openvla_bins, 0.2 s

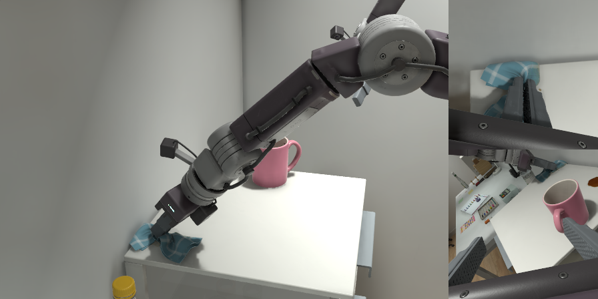R 238 -100 1102, -46 69 -56, -71 10 70, 110. L -114 143 919, -50 55 67, 59 -35 73, 5. Camera 1410, -3 -91 -42

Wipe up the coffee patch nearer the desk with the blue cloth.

128 128 128 128 128 128 255 135 122 142 129 134 131 10
